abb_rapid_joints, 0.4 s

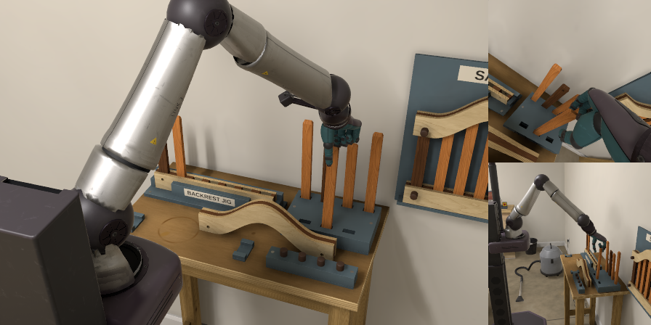R joints 30 40 -6 88 50 28 -70, 593 -268 1048, 0 0 -100, 100 -5 0, 20, tips 15 22 125, 15 71 125, 6 44 74, -10 40 66, -21 39 59. Torso joints 783. Base. Camera -539 -475 1761, 79 29 -54, 34 -94 -2
MoveAbsJ [29.6,39.7,-5.7,87.8,49.8,28.3,-69.8], vmax, fine, tool0;
g_MoveTo 20.1;
Set_thumb [15.1,22.3,124.8];
Set_index [15.4,71.2,125.5];
Set_middle [5.8,43.6,74.0];
Set_ring [-9.7,40.3,66.0];
Set_little [-21.0,38.6,59.3];
Set_torso [783.2];
Set_base [0.0,0.0,0.0];

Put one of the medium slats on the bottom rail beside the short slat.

MoveAbsJ [29.4,39.6,-5.7,87.9,49.8,28.2,-69.7], vmax, fine, tool0;
g_MoveTo 20.0;
Set_thumb [15.3,22.4,124.8];
Set_index [15.6,71.2,125.0];
Set_middle [5.7,43.8,74.3];
Set_ring [-9.8,40.2,66.1];
Set_little [-20.7,38.7,59.3];
Set_base [0.2,0.0,0.0];
